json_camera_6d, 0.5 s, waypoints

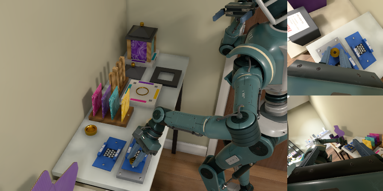R 340 -308 1216, -64 54 -55, -73 -21 65, 110. L -39 241 1136, -52 81 28, -49 -55 68, 28. Base. Camera 974, 0 -77 -63
{"right": {"position": [0.340, -0.308, 1.216], "rotation": [-0.232, -0.816, -0.530, -0.731, -0.213, 0.648], "gripper": 0.110}, "left": {"position": [-0.039, 0.241, 1.136], "rotation": [-0.701, -0.214, -0.681, -0.489, -0.550, 0.677], "gripper": 0.028}, "base": [0.000, 0.000, 0.000]}

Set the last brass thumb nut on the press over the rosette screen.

{"right": {"position": [0.340, -0.308, 1.216], "rotation": [-0.232, -0.816, -0.530, -0.731, -0.213, 0.648], "gripper": 0.110}, "left": {"position": [-0.040, 0.250, 1.142], "rotation": [-0.700, -0.215, -0.681, -0.489, -0.551, 0.676], "gripper": 0.018}, "base": [0.000, 0.000, 0.000]}
